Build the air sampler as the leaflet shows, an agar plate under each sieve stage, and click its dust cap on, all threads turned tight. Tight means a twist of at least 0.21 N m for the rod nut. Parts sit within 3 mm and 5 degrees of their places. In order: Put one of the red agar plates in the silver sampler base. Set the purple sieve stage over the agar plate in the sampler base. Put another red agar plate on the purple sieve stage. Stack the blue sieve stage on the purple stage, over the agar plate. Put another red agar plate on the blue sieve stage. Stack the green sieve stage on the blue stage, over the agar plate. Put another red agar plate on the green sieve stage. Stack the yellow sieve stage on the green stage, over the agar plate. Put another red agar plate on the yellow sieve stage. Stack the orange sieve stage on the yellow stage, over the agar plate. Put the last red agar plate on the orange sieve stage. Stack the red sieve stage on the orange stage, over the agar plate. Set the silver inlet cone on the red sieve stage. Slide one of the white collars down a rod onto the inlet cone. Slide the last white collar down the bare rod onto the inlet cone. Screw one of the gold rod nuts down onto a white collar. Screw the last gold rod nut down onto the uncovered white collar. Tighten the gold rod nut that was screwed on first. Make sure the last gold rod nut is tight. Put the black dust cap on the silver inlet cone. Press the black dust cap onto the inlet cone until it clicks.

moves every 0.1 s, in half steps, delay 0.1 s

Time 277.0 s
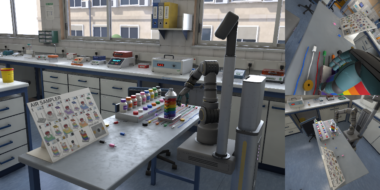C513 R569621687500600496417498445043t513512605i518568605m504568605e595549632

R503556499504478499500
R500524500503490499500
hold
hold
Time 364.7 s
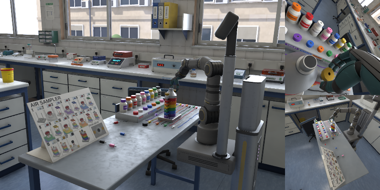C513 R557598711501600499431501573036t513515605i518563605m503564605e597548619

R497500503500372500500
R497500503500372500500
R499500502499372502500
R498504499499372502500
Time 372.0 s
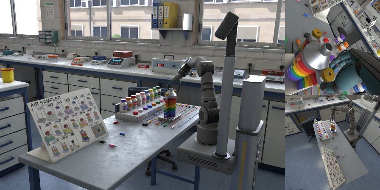C513 R556599711500600500401500488038t512514604i517564606m503564606e591552640

Rt500505500i500494500m500494500
Ri500494500
Rt500505500i500494500m500494500
Rt500504500i500494500m500494500
Rt500504500i500498500m500494500
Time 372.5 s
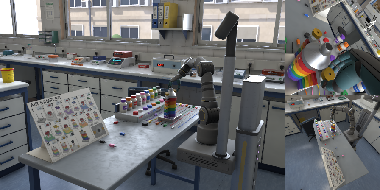C513 R556599711500600500401500488026t512519604i517558606m503557606e591552640

Rt500499500m500494499
Rt501506499i500493498m500498499
Rt501516496i500487496m501495497
Rt502525492i499482494m501493496
hold
R499500502500516500500i499483494m500491497
R499502502500536500500
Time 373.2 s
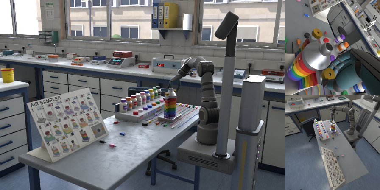C513 R556599711500600500401500488022t513521604i517556605m504555605e591551639

R499502502500554500500
R501502503500560500500
R499500502499546502500t505522492m501493497
Rt506521493
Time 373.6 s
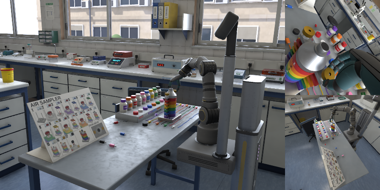C513 R556599711500600500402500520020t509522604i518555605m503554605e594549631

R499500502500508500500t508522493i499483494
Rm500493497
Rt509522492
hold
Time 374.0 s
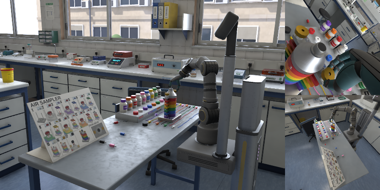C513 R556599711500600500404500526020t509522604i519555605m503553605e594549630

R500500500500516500500
R500500500500538500500
R500500500500540500500t510522493
hold
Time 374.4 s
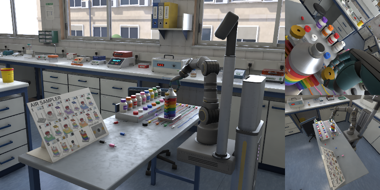C513 R556599711500600500409500541019t508522603i520555605m503553605e596548627

hold
hold
R498500499500516500500t512522493i497482494
R498500499500526500500
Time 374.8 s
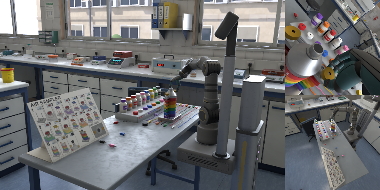C513 R557599711500600500411500545019t509522603i519555605m503553605e596548626

R498500499500524500500t513523492
hold
hold
hold
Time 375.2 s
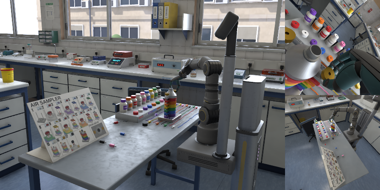C513 R557599711500600500416499555020t510522604i518555606m503553604e597548623

R498500499500516500500
R498500499500528500500
R499500497500524500500
hold
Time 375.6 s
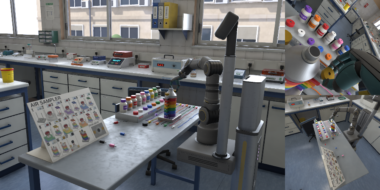C513 R557599711499600500423499564020t511522604i518555606m503553604e597548621

hold
R498500499
hold
R498500499500504500500t512524491m500495498
R498500499500518500500
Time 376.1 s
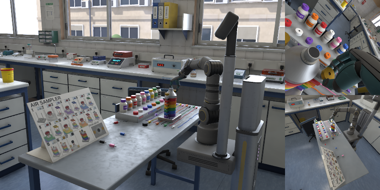C513 R557599711499600500424499565020t512522604i517555606m503553604e598548621

R498500499500528500500
R498500499500526500500
hold
hold
